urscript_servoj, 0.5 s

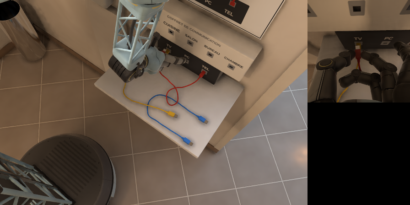R joints 39 73 9 117 -28 -54 80, 668 -216 970, 77 4 -64, -1 -100 -8, 11, tips 0 -20 177, 30 92 175, 0 14 175, -30 -25 120. Torso joints 859. Camera 163 -539 1780, 35 24 -91, 60 -80 2
servoj([0.6764, 1.2733, 0.1521, 2.0445, -0.4966, -0.9368, 1.3936])
rq_move(237)
set_thumb([0.000, -0.020, 0.177])
set_index([0.030, 0.092, 0.175])
set_middle([0.000, 0.014, 0.175])
set_ring([-0.030, -0.025, 0.120])
set_torso([0.859])

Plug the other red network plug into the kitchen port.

servoj([0.6445, 1.2905, 0.1709, 2.0207, -0.3881, -0.9443, 1.3877])
rq_move(255)
set_thumb([0.000, -0.015, 0.175])
set_middle([0.000, 0.008, 0.173])
set_ring([-0.030, -0.026, 0.120])
